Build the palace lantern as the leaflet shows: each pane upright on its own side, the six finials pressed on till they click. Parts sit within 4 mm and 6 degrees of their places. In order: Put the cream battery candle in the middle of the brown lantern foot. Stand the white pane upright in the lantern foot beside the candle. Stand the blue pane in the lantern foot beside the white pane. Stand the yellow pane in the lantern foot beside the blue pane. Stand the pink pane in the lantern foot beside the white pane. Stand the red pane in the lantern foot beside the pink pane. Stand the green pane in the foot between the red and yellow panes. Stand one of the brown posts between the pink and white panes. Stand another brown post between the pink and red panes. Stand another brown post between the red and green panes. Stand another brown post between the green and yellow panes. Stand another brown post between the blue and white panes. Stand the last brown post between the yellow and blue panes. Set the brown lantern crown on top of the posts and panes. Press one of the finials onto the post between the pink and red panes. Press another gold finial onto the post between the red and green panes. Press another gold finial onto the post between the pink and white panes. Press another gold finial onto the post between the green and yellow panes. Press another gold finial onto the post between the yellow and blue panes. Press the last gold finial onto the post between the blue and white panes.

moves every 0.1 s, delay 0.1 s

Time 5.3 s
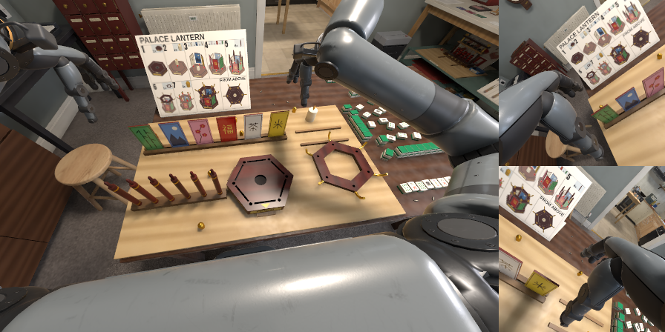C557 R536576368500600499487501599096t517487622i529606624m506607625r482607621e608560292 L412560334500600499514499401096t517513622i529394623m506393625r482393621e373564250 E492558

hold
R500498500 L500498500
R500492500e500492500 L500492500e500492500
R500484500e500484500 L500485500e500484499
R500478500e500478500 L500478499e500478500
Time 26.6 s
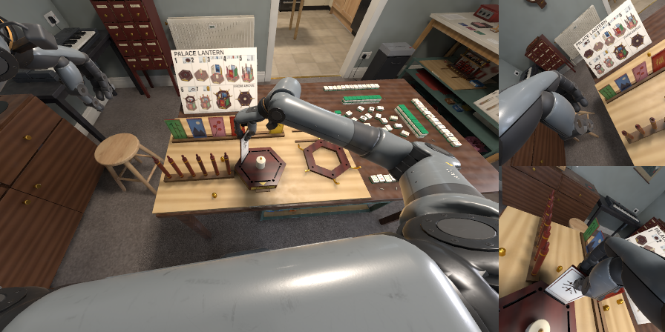C557 R494616355492599494408495540000t517539623i524554625m506553624r487542557e594578299 L412560334500600499514499401024t517473624i525433624m506433624r487460567e373564250 E492558

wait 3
R499499499
hold
hold
R500500500
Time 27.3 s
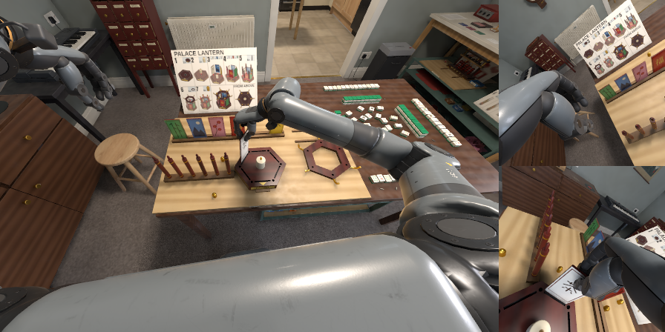C557 R494616355492599494408495540000t517539623i524554625m506553624r487542557e594578300 L412560334500600499514499401024t517473624i525433624m506433624r487460567e373564250 E492558

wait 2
R500503501500500501500
R501506502
R501507501
R501506500
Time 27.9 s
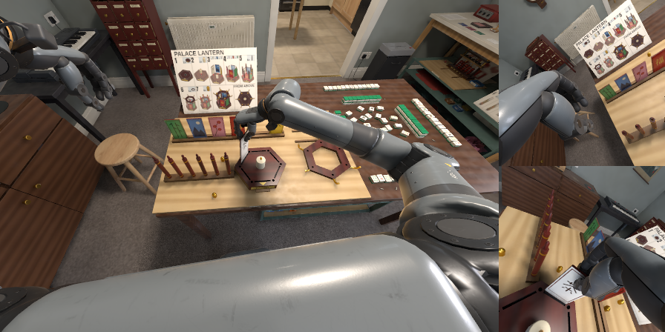C557 R494618356491599494408494540000t517539623i524554625m506553624r487542557e594579299 L412560334500600499514499401024t517473624i525433624m506433624r487460567e373564250 E492558

R500506500
R500506500
R501504501
R501503502501500500500
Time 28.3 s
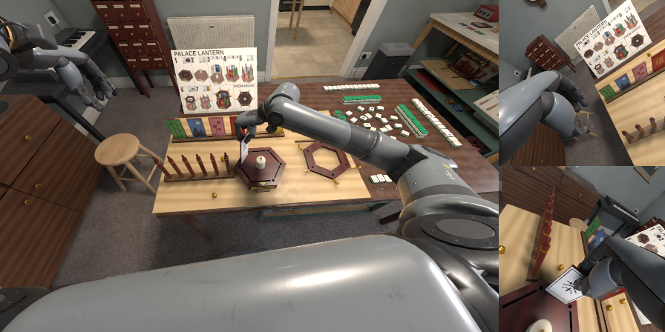C557 R494620356491599493408494540000t517539623i524554625m506553624r487542557e593580299 L412560334500600499514499401024t517473624i525433624m506433624r487460567e373564250 E492558

R500503499502500500500
R498504496503500499500
hold
hold
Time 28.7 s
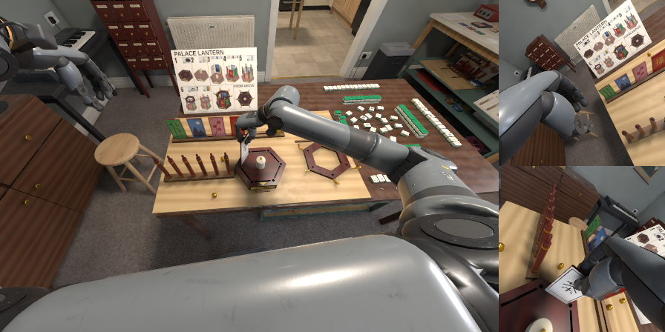C557 R494622355492600497408494539000t517539623i524554625m506553624r487542557e593580298 L412560334500600499514499401024t517473624i525433624m506433624r487460567e373564250 E492558

hold
R499502497503500499500t505527488i499484493m500486493r500501499
R499504495505500499500t504522491i499487494m500489494
R499504496503500499500t503519493i499489495m500490495
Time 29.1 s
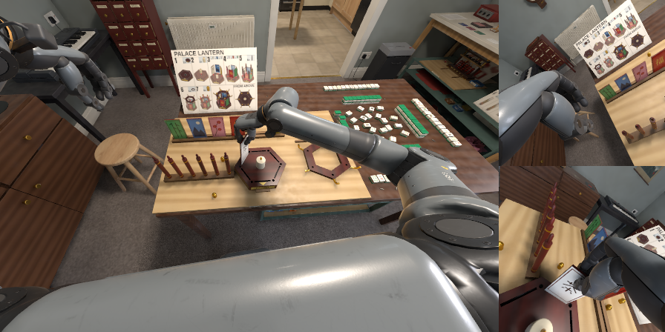C557 R493622354493600499408493539000t517538623i524554625m506553625r486543556e594581297 L412560334500600499514499401024t517473624i525433624m506433624r487460567e373564250 E492558

R500503499t502514496i499492497m500493497
Rt501505498i500497499m500498499
R500501500t500500499i500501500m500501500
Rt500499500i500501500
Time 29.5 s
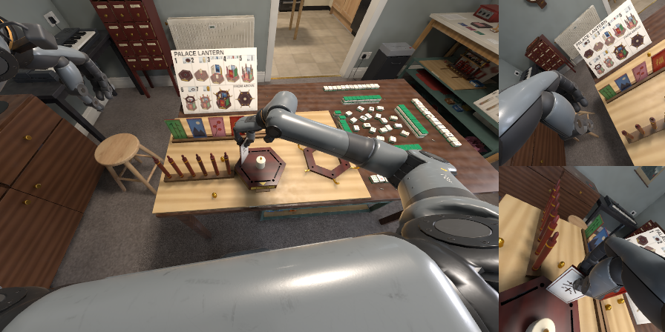C557 R493623354493600501408493539001t517537623i524555625m506554625r486543556e594581297 L412560334500600499514499401024t517473624i525433624m506433624r487460567e373564250 E492558

Rt500499500i500502500m500502500
Rt500498500i500502500m500502500
Rt500496500i500504500m500506500r500499502
Rr500498506
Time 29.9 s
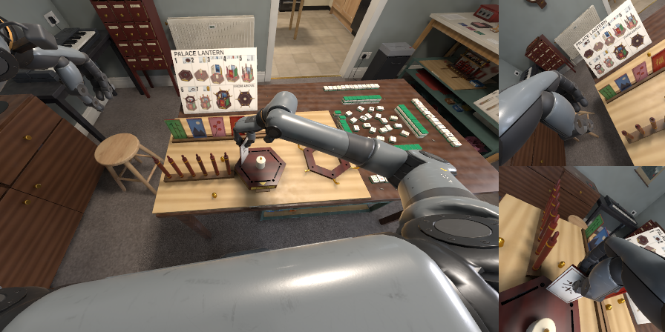C557 R493624354493600501408493539007t517534623i524558625m506557625r486543556e594582297 L412560334500600499514499401024t517473624i525433624m506433624r487460567e373564250 E492558

Rt500499500r500498507
Rm500501500r500498506
Rr500499505
hold
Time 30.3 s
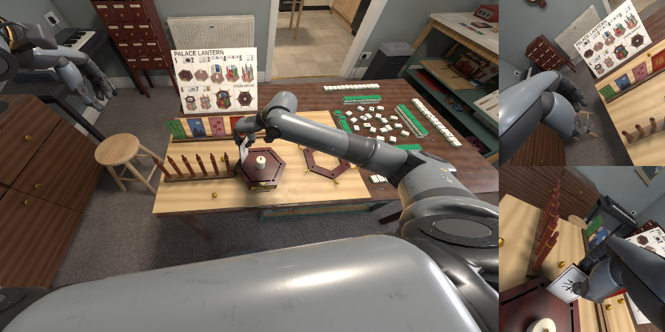C557 R493624354493600501408493539011t517533623i525560625m506561625r487540564e594582297 L412560334500600499514499401024t517473624i525433624m506433624r487460567e373564250 E492558

hold
Rr500500501
hold
hold
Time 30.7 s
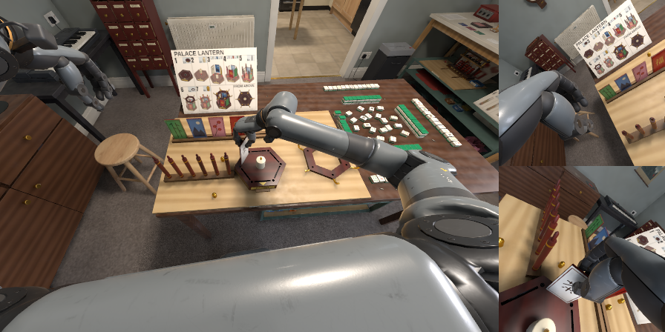C557 R493624354493600501408493539011t517533623i525560625m506561625r487540566e594582297 L412560334500600499514499401024t517473624i525433624m506433624r487460567e373564250 E492558

hold
R500497500
R500493500
R500488500
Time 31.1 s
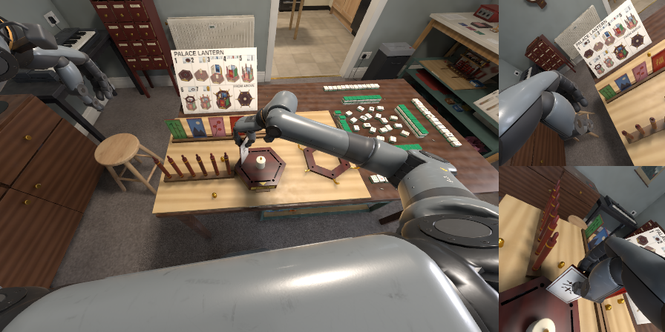C557 R493622354493600501408493539011t517533623i525560625m506561625r487540567e594581297 L412560334500600499514499401024t517473624i525433624m506433624r487460567e373564250 E492558

R500485500
R500481499
R501477499 L501502502
R505475499 L504510510m500501500
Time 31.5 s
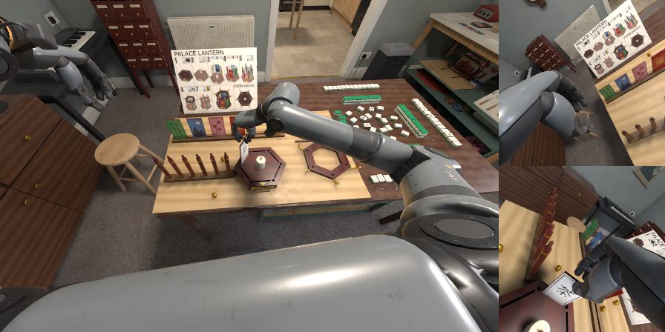C557 R493614354493600501408493539011t517533623i525560625m506561625r487540567e595578298 L412560335500600499514499401024t517473624i525433624m506433624r487460567e373564250 E492558

R513476500 L508520521500501500500
R529483499 L512530530
R544490498500501499500 L515535535500501500500
R552494497 L516537537501501500500
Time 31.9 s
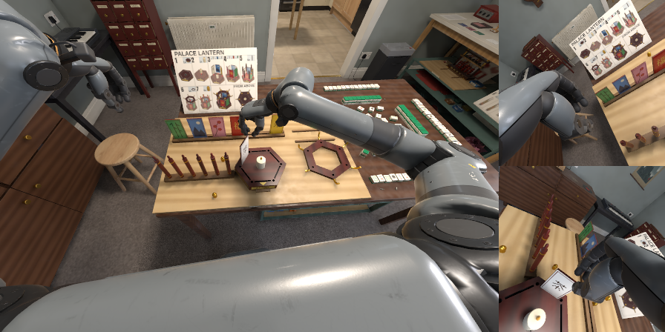C557 R505607353494600502409494540011t517533623i525560625m506561625r487540567e603572293 L417572346500600498513498401023t517473624i525433624m506434624r487460567e375566256 E492558

R553494497499501499500 L516536537501501500500i500501500
R553493497499501499500 L515537538501501500500
R552493497499501498500e526469469 L514538538501502500500
R552494497 L515538538
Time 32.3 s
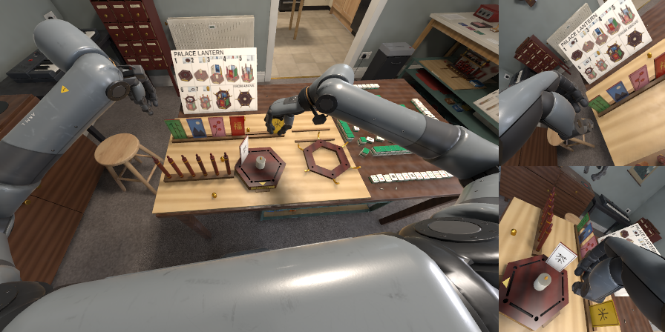C557 R527603352495600501409495541011t517533623i525560625m506561625r487540567e615561280 L423587362500600499511499401023t517473624i525434624m506434624r487460567e381572266 E492558

R553494497499501499500 L515538538501501500500
R554494497499501499500 L515537537502501500500
R554494497499501498500 L515537537
R552494497 L515537537501501500500
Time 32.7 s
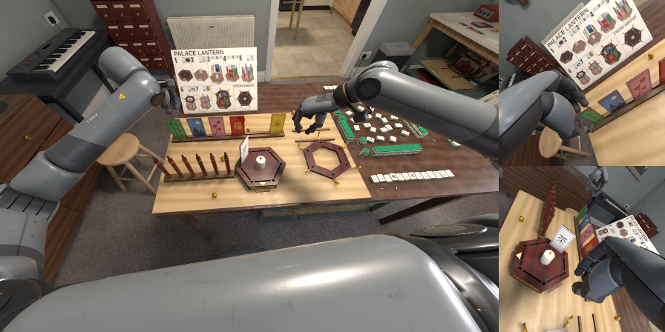C557 R550601350497600501410497543011t517533623i525560625m506561625r487540567e622546267 L429603379500600499509499400023t517473624i525434624m506434624r487460567e391577277 E492558

R552493498499501499500 L514537537501501500500
R552493498499501499500 L512532533501501500500
R553493497499501498500 L511526526
R554494496 L506514515
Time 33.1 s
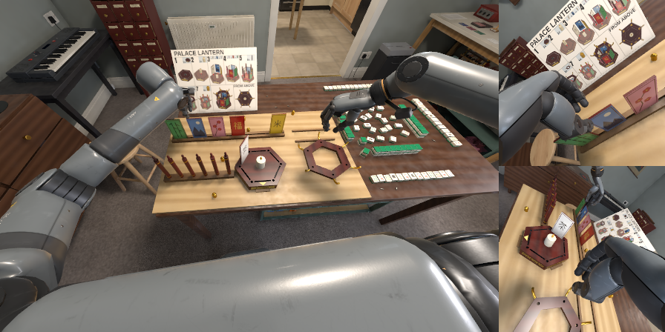C557 R572597349498600500410498544011t517533623i525560625m506561625r487540567e623540257 L435617392500600499508499400023t517473624i525434624m506434624r487460567e402580285 E492558

R553494497500501499500 L502505505502500500500
R546494497500502499500e502510488
R537495497e501503493 L499500499
R522498499e501503499
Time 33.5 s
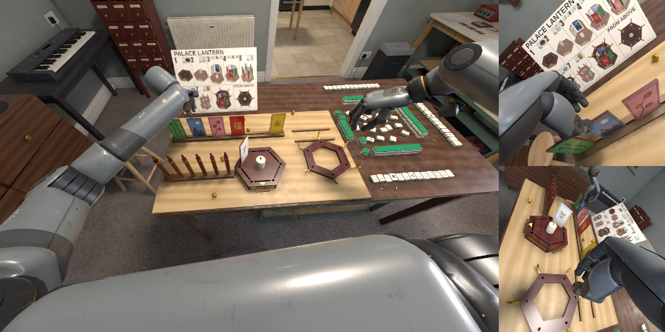C557 R592595348499600501411498545011t517533623i525560625m506561625r487540567e624546252 L436618394500600500508500400023t517473624i525434624m506434624r487460567e403580286 E492558

R508500500499500499500
hold
hold
hold
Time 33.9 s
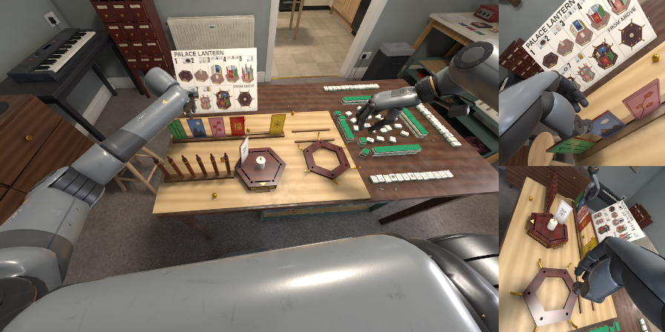C557 R594596347499600500411499545011t517533623i525560625m506561625r487540567e624547252 L435619394500600500508500400023t517473624i525434624m506434624r487460567e403581286 E492558

hold
L502507499
L504514498499501500500
L503521498
R500500500 L502523500
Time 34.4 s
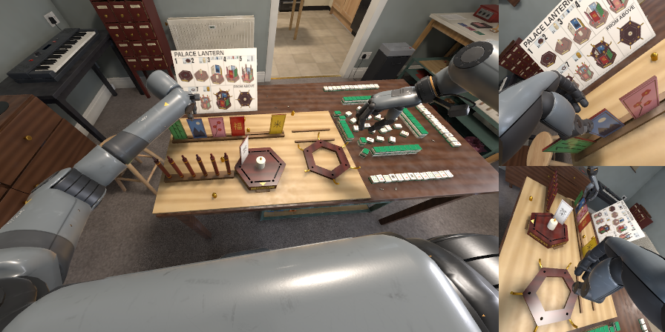C557 R594596347499600500411499545011t517533623i525560625m506561625r487540567e624547252 L436623393500600500507500400023t517473624i525434624m506434624r487460567e404582285 E492558

L501520500
L500514500t500497500i500502500m500502500
L499509500t500495500i500504500m500504500
L500505500i500504500
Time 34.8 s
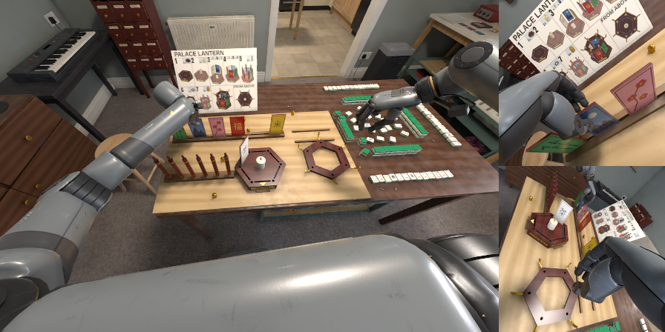C557 R594596347499600500411499545011t517533623i525560625m506561625r487540567e624547252 L437631393500600499507499400020t517472624i525435625m506435624r487460567e405585285 E492558

Lt499495500i500505500m500504500
Lt499496500i500505500m500504500
Lt500496500i500505500m500504500
Lt500495500i500505500m500504500
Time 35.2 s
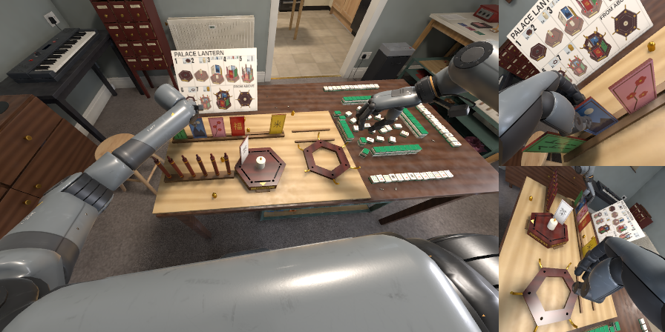C557 R594596347499600500411499545011t517533623i525560625m506561625r487540567e624547252 L437632393500600499507499400009t517466624i525441625m506440624r487460567e406585285 E492558

Lt500495500i500505500m500504500
Lt500495500i500505500m500504500
Lt500500499i500501500m500504501
Lt501493498i500504499m500502499
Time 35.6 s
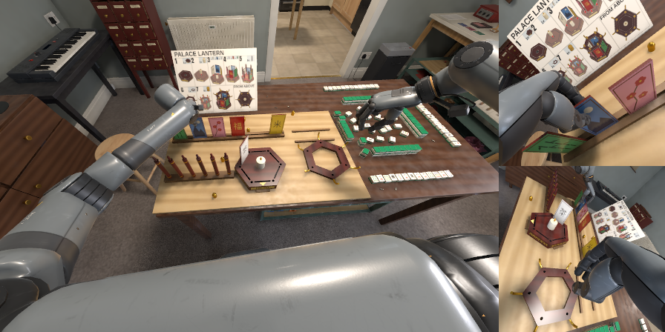C557 R594596348499600500411499545011t517533623i525560625m506561625r487540567e624547252 L437632393500600500507500400002t516463624i524445625m506444625r487460567e406585285 E492558

Lt502480493i499510496m500507496r500500498
Lt504469486i499516493m500512492r500500497
L500494499t505467483i499518491m500514491r500500497
L500487499t505467484m500515492r500500497
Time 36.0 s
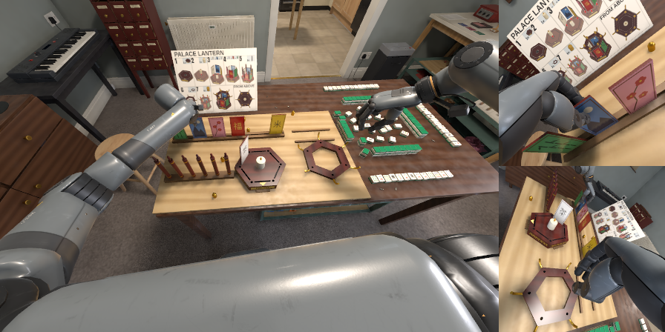C557 R594596347499600500411499545011t517533623i525560625m506561625r487540567e624547252 L437632393500600499507499400000t516461623i524446625m506445624r487460565e405585285 E492558

L500482500i498518491r500500497
L500482500r500500497
L500488500r500500497
hold
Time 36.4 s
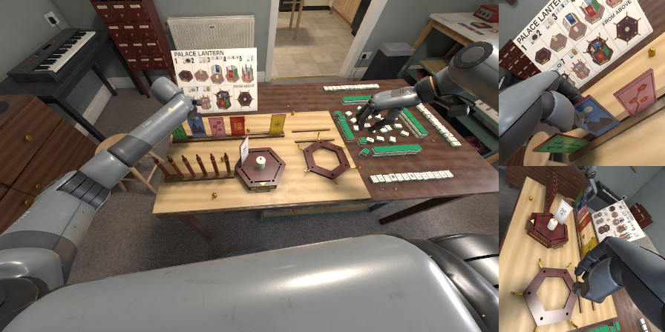C557 R594596347499600500411499545011t517533623i525560625m506561625r487540567e624547252 L437625393500600500507500400000t516460623i524445625m506445624r487460561e404583285 E492558

Lm500515491r500499497
hold
L500497500
L500485500r500499499
